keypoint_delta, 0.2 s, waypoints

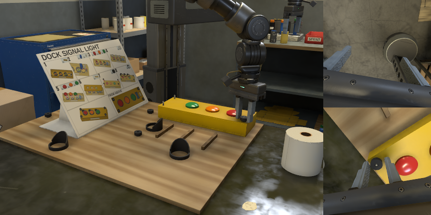R 272 382 949, 0 100 0, -63 0 78, 34. L 653 175 1601, 0 100 0, -75 0 -66, 110. Base. Camera 458, 0 34 94, 100 0 0

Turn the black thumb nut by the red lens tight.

R499500499518500526484500476 L499500500
